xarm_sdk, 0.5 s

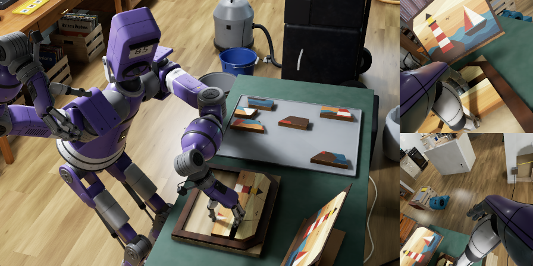R 326 -423 503, 62 53 -57, 40 -85 -35, 96, tips 15 -12 123, 21 106 124, 4 106 125, -13 107 122. L 567 -177 40, 1 1 -100, -97 -25 -1, 49, tips 16 -13 125, 24 -78 125, 6 -78 126, -10 -43 56. Base. Camera 1099 -1096 1151, -44 67 -59, 85 52 -4
right.set_servo_cartesian([326.2, -422.8, 502.9, -148.6, -47.8, 1.0])
right.set_gripper_position(850)
right.move_thumb(14.9, -12.0, 123.1)
right.move_index(21.1, 105.6, 124.2)
right.move_middle(3.9, 106.3, 125.3)
right.move_ring(-12.6, 106.7, 121.6)
left.set_servo_cartesian([566.6, -177.3, 40.1, -179.3, 0.5, -75.6])
left.set_gripper_position(437)
left.move_thumb(16.0, -13.4, 124.6)
left.move_index(23.8, -77.8, 125.5)
left.move_middle(6.4, -77.6, 125.7)
left.move_ring(-10.1, -43.5, 55.8)
base.move(0.0, 0.0, 0.0)

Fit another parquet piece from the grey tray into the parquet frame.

left.set_servo_cartesian([566.6, -177.5, 39.0, -179.3, 0.5, -75.6])
left.set_gripper_position(543)
left.move_thumb(15.6, -8.6, 124.7)
left.move_index(23.9, -83.5, 125.6)
left.move_middle(6.4, -86.0, 125.7)
left.move_ring(-10.1, -42.4, 60.8)
base.move(0.0, 0.1, 0.0)
